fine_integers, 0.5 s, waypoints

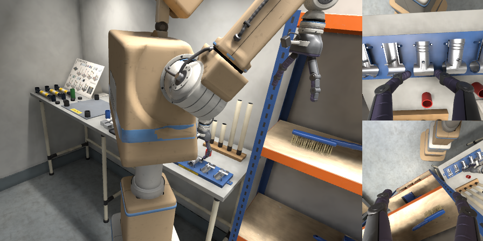R 364 -189 533, 0 0 -100, 0 100 0, 126, tips 0 -74 146, 0 74 147. L 323 226 63, 0 0 -100, -55 84 0, 48, tips 0 33 146, 0 -32 146. Base. Camera -172 -676 670, 35 85 -39, 94 -34 10
36364,-18850,53268,5,-31410,6,12610,0,-7439,14612,0,7364,14674,32340,22605,6320,8945,-30111,-74,4849,0,3289,14608,0,-3220,14640,0,0,0

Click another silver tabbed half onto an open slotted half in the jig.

36428,-18827,53233,3,-31394,-6,12610,0,-7436,14613,0,7360,14675,32368,22603,6835,8944,-30108,-78,3828,0,2898,14539,0,-2673,14557,-3,5,0
